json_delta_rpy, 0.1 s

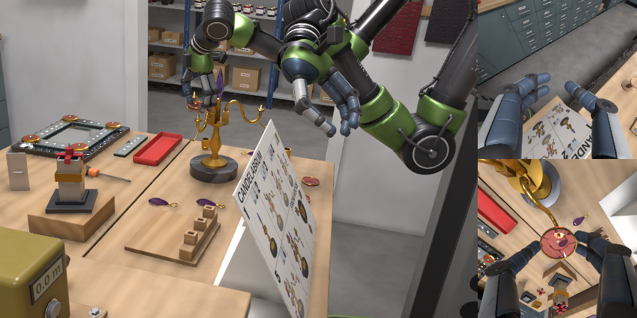R 649 -79 260, -2 -4 -100, -69 73 -1, 50, tips 0 -34 145, 12 34 146, -12 34 146. L 384 413 392, -45 62 -64, 82 57 -3, 22, tips 0 20 146, 12 -19 147, -12 -19 147. Base. Camera 535 1069 602, -1 -92 -39, -100 -3 9

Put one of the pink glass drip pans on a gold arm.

{"right": {"position": {"x": -0.2, "y": -0.3, "z": -1.5}, "grip": 0.29}}
